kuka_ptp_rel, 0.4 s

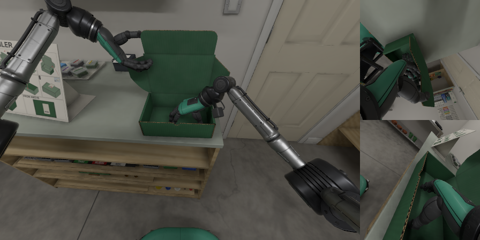R joints 49 22 -38 92 68 -82 -40, 504 -22 875, 2 3 -100, 14 99 3, 96, tips 15 -12 122, 21 104 125, 4 106 125, -13 107 122, -28 104 102. L joints 76 37 -39 75 102 -87 139, 612 112 1127, 24 -97 -3, 11 0 99, 58, tips 18 -10 124, 20 -83 125, 4 -83 125, -12 -84 121, -27 -86 109. Torso joints 240. Base. Head 0 39. Camera 137 0 1292, 69 1 -73, 1 -100 0

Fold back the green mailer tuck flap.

R: PTP_REL {A1 0.05, A2 -0.05, A3 -0.01, A4 -0.14, A5 0.01, A6 0.00, A7 -0.06}
L: PTP_REL {A1 -13.42, A2 6.52, A3 5.66, A4 15.29, A5 -4.14, A6 16.58, A7 -15.09}
L: GRIP(56.2)
L: SET_thumb({thumb_x -3.0, thumb_y -1.4, thumb_z 0.1})
